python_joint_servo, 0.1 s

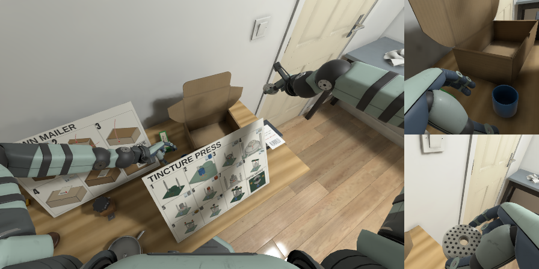R joints 118 48 60 93 46 21 9, 654 -268 271, 43 44 -79, 71 -71 0, 36, tips 13 5 104, 13 71 105, 5 38 53, -8 36 47. L joints 98 52 38 111 -7 10 -44, 467 129 65, -10 -60 -80, -99 17 0, 61, tips 13 -3 105, 20 -79 105, 5 -75 105, -8 -34 55. Torso joints 819. Base. Head 0 54. Camera 127 1 692, 59 0 -81, 0 -100 0
right.servo_j([2.052, 0.836, 1.048, 1.629, 0.808, 0.367, 0.161])
right.gripper.move(0.036)
right.move_thumb(0.013, 0.005, 0.104)
right.move_index(0.013, 0.071, 0.105)
right.move_middle(0.005, 0.038, 0.053)
right.move_ring(-0.008, 0.036, 0.047)
left.servo_j([1.704, 0.904, 0.656, 1.944, -0.125, 0.177, -0.773])
left.gripper.move(0.061)
left.move_thumb(0.013, -0.003, 0.105)
left.move_index(0.020, -0.079, 0.105)
left.move_middle(0.005, -0.075, 0.105)
left.move_ring(-0.008, -0.034, 0.055)
torso.move(0.819)
base.move(0.000, 0.000, 0.000)
head.move(0.000, 0.943)

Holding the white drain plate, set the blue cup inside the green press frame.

right.servo_j([2.050, 0.836, 1.048, 1.630, 0.806, 0.369, 0.161])
right.gripper.move(0.021)
right.move_thumb(0.014, 0.017, 0.104)
right.move_index(0.014, 0.060, 0.104)
left.servo_j([1.644, 0.814, 0.695, 1.901, -0.142, 0.206, -0.759])
left.gripper.move(0.058)
left.move_thumb(0.013, -0.005, 0.105)
left.move_index(0.020, -0.076, 0.105)
left.move_ring(-0.008, -0.034, 0.056)
torso.move(0.820)
head.move(0.001, 0.940)
